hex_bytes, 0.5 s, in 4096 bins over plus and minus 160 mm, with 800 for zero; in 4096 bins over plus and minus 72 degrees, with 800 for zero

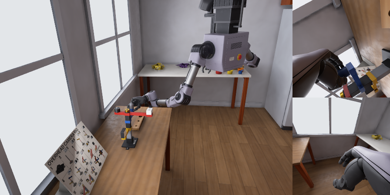R 605 598 2102, -34 88 -33, -69 0 72, 48, tips 15 16 124, 23 78 126, 5 79 125, -11 40 66, -27 38 59. L -139 679 1416, -32 18 -93, 94 -5 -33, 24, tips 15 -28 124, 22 -68 125, 5 -68 125, -12 -43 56, -28 -40 51. Base. Camera 897, -2 38 92, 100 5 0

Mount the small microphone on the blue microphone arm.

800800800800800800805800800800800800800800800800800800800800800800807809805800800800B837C99A18A681370784D80071885A800800800800800800800800800
